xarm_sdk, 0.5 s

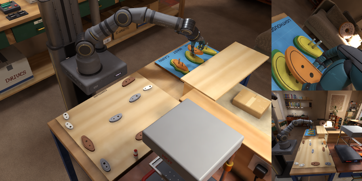R 440 465 90, 0 0 -100, 8 100 0, 34, tips 13 16 104, 18 62 105, 3 63 105. Base. Camera 1124 -552 916, -56 47 -69, 66 75 -2
arm.set_servo_cartesian([440.1, 465.0, 90.4, 179.8, 0.1, 175.1])
arm.set_gripper_position(360)
arm.move_thumb(13.3, 16.0, 104.3)
arm.move_index(18.1, 62.3, 105.0)
arm.move_middle(3.1, 63.2, 104.8)
base.move(0.0, 0.0, 0.0)

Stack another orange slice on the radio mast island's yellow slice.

arm.set_servo_cartesian([440.1, 465.1, 81.1, 179.9, 0.1, 175.3])
arm.set_gripper_position(202)
arm.move_thumb(13.3, 35.0, 99.3)
arm.move_index(17.6, 49.4, 102.0)
arm.move_middle(3.2, 55.7, 103.0)
base.move(0.0, -0.1, 0.0)
